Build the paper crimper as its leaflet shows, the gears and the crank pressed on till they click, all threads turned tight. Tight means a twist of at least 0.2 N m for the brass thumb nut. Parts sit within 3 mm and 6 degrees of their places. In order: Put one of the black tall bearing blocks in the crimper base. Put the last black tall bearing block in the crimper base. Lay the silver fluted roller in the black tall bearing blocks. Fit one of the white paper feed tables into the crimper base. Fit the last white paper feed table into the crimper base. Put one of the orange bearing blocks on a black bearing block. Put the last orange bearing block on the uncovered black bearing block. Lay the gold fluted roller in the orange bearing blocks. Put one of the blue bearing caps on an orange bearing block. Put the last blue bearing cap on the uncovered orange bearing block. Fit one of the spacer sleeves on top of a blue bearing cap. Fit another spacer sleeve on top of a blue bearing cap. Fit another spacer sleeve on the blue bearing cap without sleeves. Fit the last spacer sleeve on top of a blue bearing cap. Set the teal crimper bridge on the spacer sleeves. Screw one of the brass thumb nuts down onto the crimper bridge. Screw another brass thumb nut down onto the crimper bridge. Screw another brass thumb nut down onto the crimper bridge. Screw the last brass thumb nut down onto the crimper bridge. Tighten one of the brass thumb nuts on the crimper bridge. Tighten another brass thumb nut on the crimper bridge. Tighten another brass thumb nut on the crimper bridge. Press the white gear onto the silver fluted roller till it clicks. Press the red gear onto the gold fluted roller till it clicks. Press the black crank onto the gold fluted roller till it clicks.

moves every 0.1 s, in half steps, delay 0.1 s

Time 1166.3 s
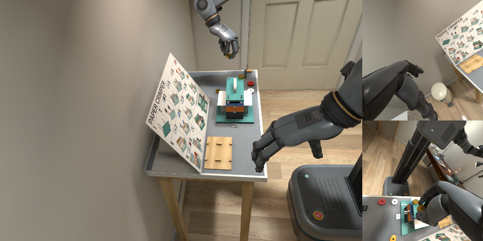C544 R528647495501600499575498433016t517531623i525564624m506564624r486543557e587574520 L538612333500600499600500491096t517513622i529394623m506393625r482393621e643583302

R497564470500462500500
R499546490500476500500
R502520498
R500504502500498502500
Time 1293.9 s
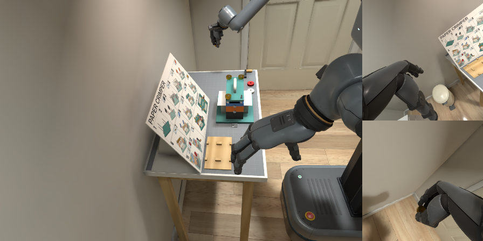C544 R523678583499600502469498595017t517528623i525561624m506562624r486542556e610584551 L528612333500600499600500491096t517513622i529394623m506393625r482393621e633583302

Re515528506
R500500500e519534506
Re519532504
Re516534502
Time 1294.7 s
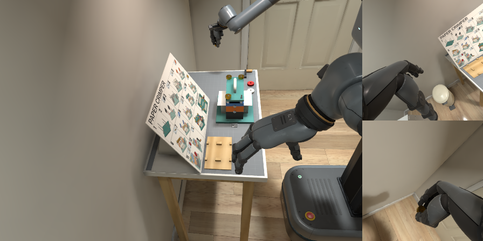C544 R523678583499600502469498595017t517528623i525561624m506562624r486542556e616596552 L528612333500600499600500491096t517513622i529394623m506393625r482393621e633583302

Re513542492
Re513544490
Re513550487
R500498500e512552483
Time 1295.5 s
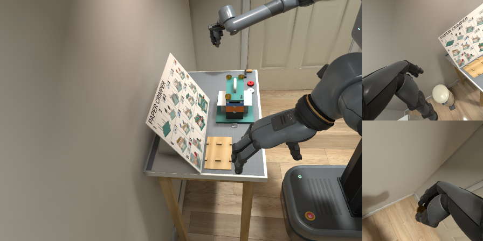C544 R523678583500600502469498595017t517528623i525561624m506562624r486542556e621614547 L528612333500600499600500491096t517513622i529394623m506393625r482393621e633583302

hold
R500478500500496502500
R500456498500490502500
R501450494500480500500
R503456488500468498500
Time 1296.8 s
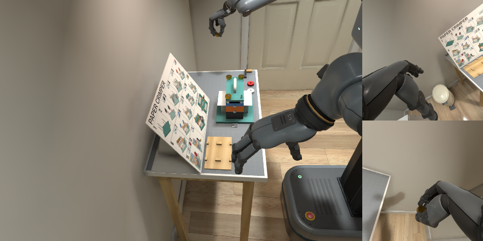C544 R524657571498600501419497559017t517528623i525561624m506562624r486542556e635598556 L528612333500600499600500491096t517513622i529394623m506393625r482393621e633583302

R504480461500462500500e513468507
R504480461500460500500
R505480459498460500500
R505482459498462500500
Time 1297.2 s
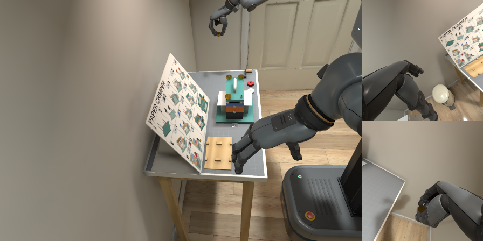C544 R524653562498600501405497532017t517528623i525561624m506562624r486542556e638591558 L528612333500600499600500491096t517513622i529394623m506393625r482393621e633583302

R505482459500462498500
R503484459500462498500
R503484457500462500500
R503486457498460500500
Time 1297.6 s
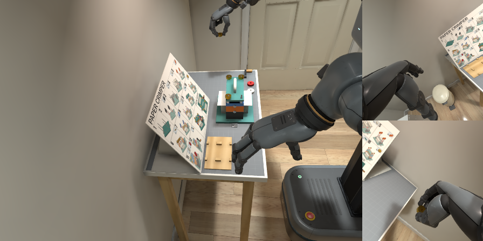C544 R526649552498600500400498501017t517528623i525561624m506562624r486542556e639585558 L528612333500600499600500491096t517513622i529394623m506393625r482393621e633583302

R505486457498460500500
R505486457500462500500i499492498m500496499r500501500
R505488457500462500500
R503488457500460500500
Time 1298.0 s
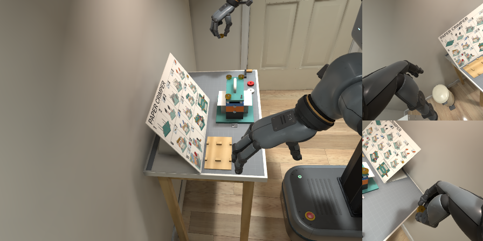C544 R526646544498600499403498475017t517528623i525561624m506562624r486543556e639584558 L528612333500600499600500491096t517513622i529394623m506393625r482393621e633583302

R503490457500460500500
R503490457500462498500
R505492457500462498500
R505490457500460500500
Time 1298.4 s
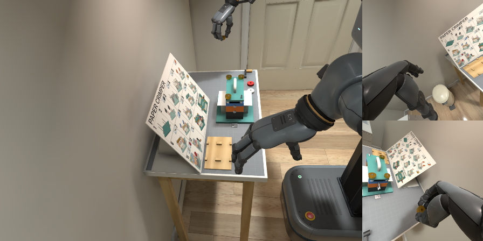C544 R527644533499600499416498445017t517528623i525561625m506562625r486543556e635587558 L528612333500600499600500491096t517513622i529394623m506393625r482393621e633583302

R505492457500460500500
R503492457500462500500
R503494455500462500500
R505494455500462500500
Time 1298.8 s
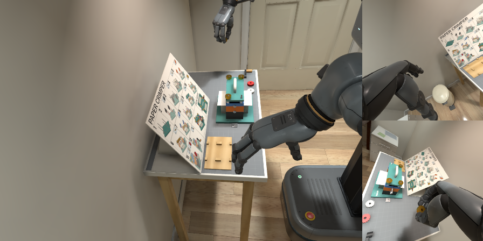C544 R528643524499600499436498423017t517528623i525561625m506562625r486543556e630592557 L528612333500600499600500491096t517513622i529394623m506393625r482393621e633583302

R505494457500462498500
R505494457500462498500
R505496455498462500500
R503496455500462500500
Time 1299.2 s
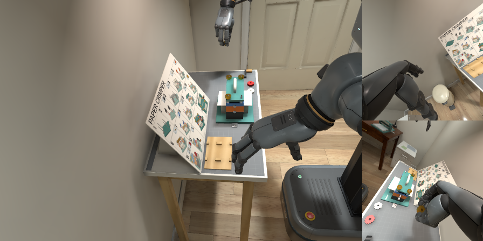C544 R529642514499600498461498408017t517528623i525561625m506562625r486543556e623596554 L528612333500600499600500491096t517513622i529394623m506393625r482393621e633583302

R505496455500460500500
R505496455500460500500
R505498455500462500500
R503498455500462500500
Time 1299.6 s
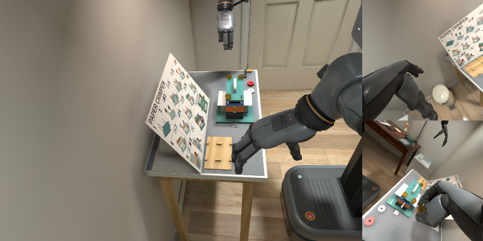C544 R530641504500600498489498401017t517528623i525561625m506562625r486543556e615600550 L528612333500600499600500491096t517513622i529394623m506393625r482393621e633583302

R505498455500462498500e459508478
R505498455500462498500e459502478
R505500455500462500500
R503502457500462500500
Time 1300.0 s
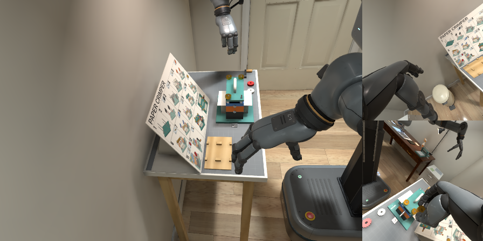C544 R531641496501600498515498401017t517528623i525561625m506562625r486543556e608601547 L528612333500600499600500491096t517513622i529394623m506393625r482393621e633583302

R505502457500462500500
R505502455500462500500
R505504455500462500500
R505504455500462500500
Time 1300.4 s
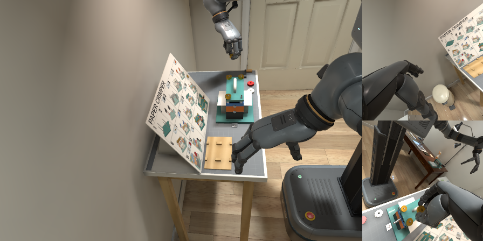C544 R532642485502600498546498411017t517528623i525561625m506562625r486543556e597603539 L528612333500600499600500491096t517513622i529394623m506393625r482393621e633583302

R505506455500462500500
R503506455500462500500
R505506457500460500500e462482468
R505508457500460500500e462476468
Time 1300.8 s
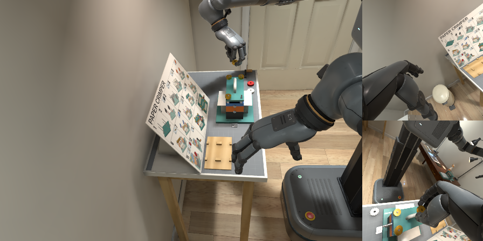C544 R533643476502600498567497425017t517528623i525561625m506562625r486543556e591604533 L528612333500600499600500491096t517513622i529394623m506393625r482393621e633583302

R505510457500462500500e464474468
R505512457500462500500e464468466
R503514459500462500500e466470464
R505516457500462500500e467476459
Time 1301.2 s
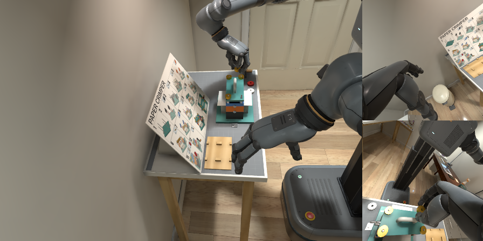C544 R534645467503600499586497448017t517528623i525561625m506562625r486543556e583598526 L528612333500600499600500491096t517513622i529394623m506393625r482393621e633583302

R505518459500462500500e469474457
R506520461500462500500e473472459
R504526465500462500500t501511497i499491497e475480455
R503526470500464500500e479486456
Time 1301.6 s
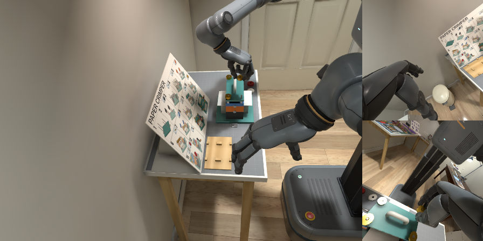C544 R535651458503600500598497478017t517528623i525561625m506562625r486543556e575592514 L528612333500600499600500491096t517513622i529394623m506393625r482393621e633583302

R502516482500478500500e489486475
hold
hold
hold
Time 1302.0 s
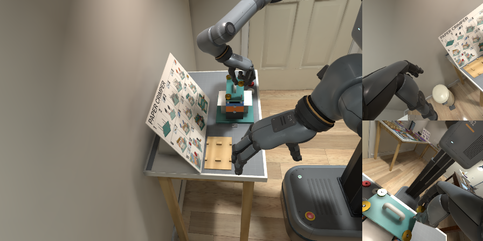C544 R535653455503600500599497488017t516528623i525560625m506562625r486543556e573590510 L528612333500600499600500491096t517513622i529394623m506393625r482393621e633583302

hold
R500500498
hold
Rt503512497
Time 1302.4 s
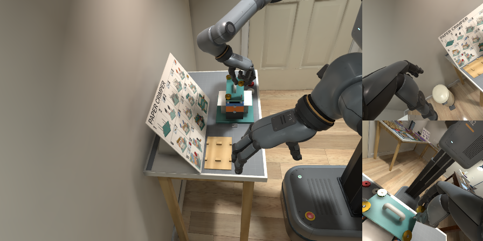C544 R535653455503600500599497488017t516528623i525560625m506562625r486543556e573590510 L528612333500600499600500491096t517513622i529394623m506393625r482393621e633583302

hold
hold
R501516492500482500500e494502481
R502532484500468500500e488494465
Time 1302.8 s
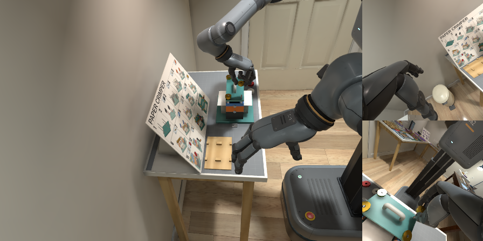C544 R535654455503600500600497493017t517528623i525560625m506562625r486543556e573590509 L528612334500600499600500491096t517513622i529394623m506393625r482393621e633583302

R502538484500470500500e490496467
R499532492500478502500
R500520498500488502500
R502506502500496500500
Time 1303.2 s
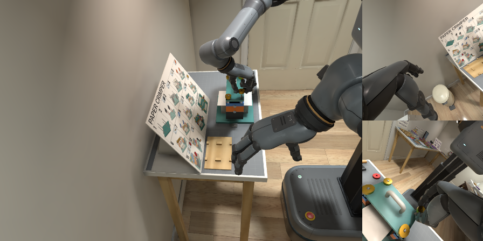C544 R536661452502600501599497510017t517528623i525560625m506562625r486543556e571591503 L528612333500600499600500491096t517513622i529394623m506393625r482393621e633583302

hold
R500500500
hold
hold
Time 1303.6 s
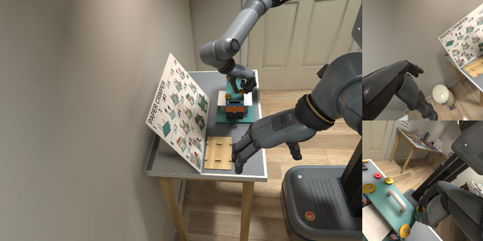C544 R536661452503600501599497510017t517528623i525560625m506562625r486543556e571591503 L528612333500600499600500491096t517513622i529394623m506393625r482393621e633583302

R500504500
R500508500
R500510500498500500500
R500510500
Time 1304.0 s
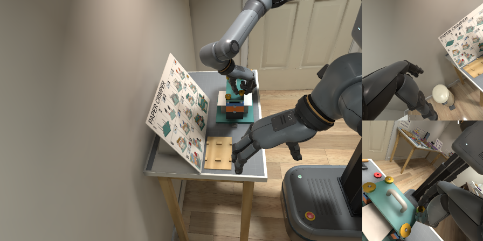C544 R536662452503600500599497510017t517528623i525560625m506562625r486543556e571592503 L528612333500600499600500491096t517513622i529394623m506393625r482393621e633583302

R500508500
R500508498
hold
R500502500
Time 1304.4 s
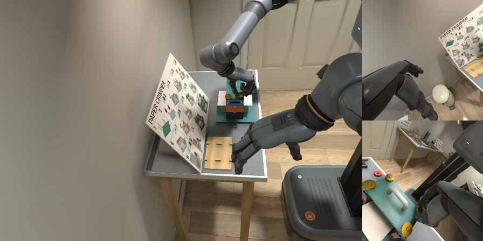C544 R535664452503600500599497510017t517528623i525560625m506562625r486543556e571593502 L528612333500600499600500491096t517513622i529394623m506393625r482393621e633583302

hold
hold
R500502500
R500506500
R500508500
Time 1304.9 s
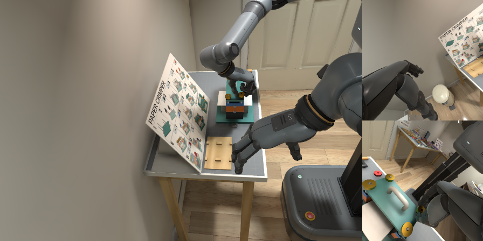C544 R535664452503600500599497510017t517528623i525560625m506562625r486543556e571593502 L528612333500600499600500491096t517513622i529394623m506393625r482393621e633583302

R500508500500506498500
R500504500498540498500
R502502498498578502500e514500553
R502502498501596508500t501511497
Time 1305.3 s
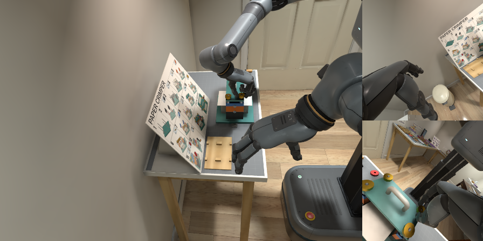C544 R536666452503600499599497490016t517528623i525560625m506561625r486543556e573594508 L528612333500600499600500491096t517513622i529394623m506393625r482393621e633583302

R502502498505600509500
R502502496505602508500e539490582
R500502496502600504500
R498502496498600502500
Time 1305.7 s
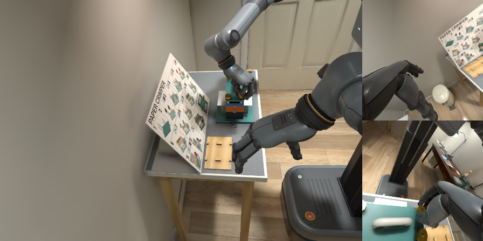C544 R536666452497600503573504432017t516527623i525560624m506561624r486543556e579593521 L528612334500600499600500491096t517513622i529394623m506393625r482393621e633583302

R496502498496600500500e548478567
R496502500490598499500
R496502502488594499500
R496502502490584501500
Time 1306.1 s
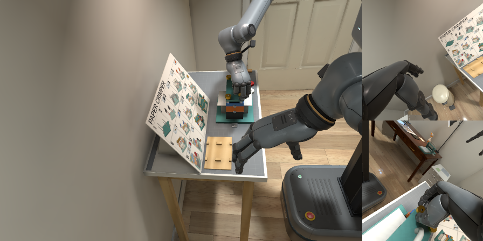C544 R535666451499600502509502400017t516527623i525560624m506561624r486543556e588589535 L528612333500600499600500491096t517513622i529394623m506393625r482393621e633583302

R496502502496572502500
R498502500498568502500
R500502498498572500500e538566520
R498502498498578500500
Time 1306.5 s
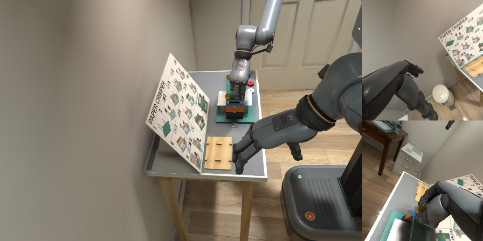C544 R535666451498600498448498415017t516527623i525560624m506561624r486543556e598592543 L528612333500600500600500491096t517513622i529394623m506393625r482393621e633583302

R496502500500586502500
R496502500500594502500
R496500500500600500500
R496500502500602500500
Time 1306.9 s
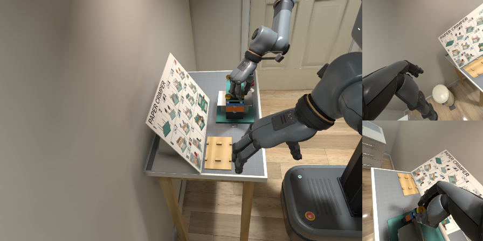C544 R535666451497600499407497464016t516527623i525559624m506561624r486543556e601609539 L528612333500600499600500491096t517513622i529394623m506393625r482393621e633583302

R496502502502602500500e468566431
R498502502502600500500e457548422
R500500502502578500500t503513497
R500500502504540500500
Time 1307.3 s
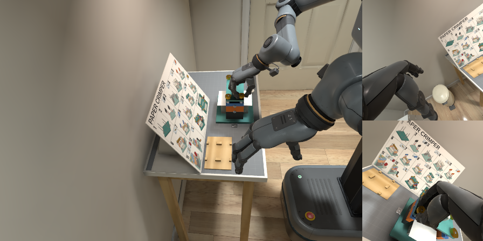C544 R535666452497600500406497535017t516527623i525559624m506561624r486543556e595621526 L528612333500600499600500491096t517513622i529394623m506393625r482393621e633583302

hold
hold
hold
hold
